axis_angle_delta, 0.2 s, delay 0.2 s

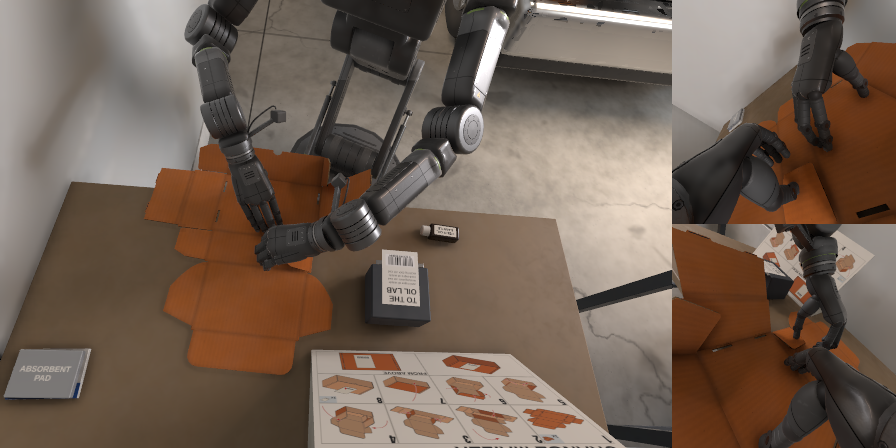R 546 -48 816, -5 11 -99, 69 72 5, 96, tips 15 -12 122, 21 105 124, 4 106 126, -13 107 122, -28 104 102. L 643 33 834, 7 -15 -99, -41 90 -16, 36, tips 15 -20 124, 21 -71 126, 4 -71 125, -13 -72 122, -27 -74 109. Base. Camera 873 177 1570, -42 -8 -90, -39 92 10

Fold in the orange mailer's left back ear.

right position: -0.2 -0.3 -1.7; rotation: -0.34 0.94 -0.01 1.1; gripper: 8.8; thumb: -0.2 0.4 0.1; index: 0.0 -0.1 0.0; middle: -0.2 -0.3 0.2; ring: 0.0 0.0 0.0; little: 0.0 0.0 0.0
left position: -0.7 2.2 1.5; rotation: -0.07 -0.04 -1.00 4.1; gripper: 3.9; thumb: 0.0 0.2 0.1; index: 0.0 0.0 0.0; middle: 0.0 0.0 0.0; ring: 0.0 0.0 0.0; little: 0.0 0.0 0.0
base: 0.0 0.0 0.0
